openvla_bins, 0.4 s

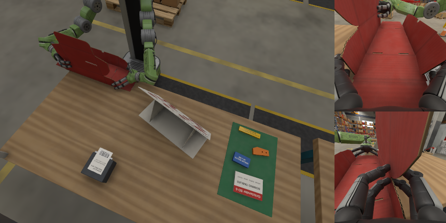R -642 -320 1057, 78 61 -16, -60 65 -47, 0, tips 18 -5 145, 18 7 146, -18 8 143, -18 -6 146. L -328 -250 1104, -89 -15 43, 36 -83 44, 126, tips 19 101 127, 18 -99 131, -18 -99 131, -18 98 131. Base. Camera 1716, 4 -45 -89

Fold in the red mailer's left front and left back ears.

128 128 128 129 127 129 0 128 128 128 128 128 128 128 128 128 128 128 128 134 126 124 121 143 120 255 128 128 128 128 121 124 128 139 135 128 117 135 128 128 128
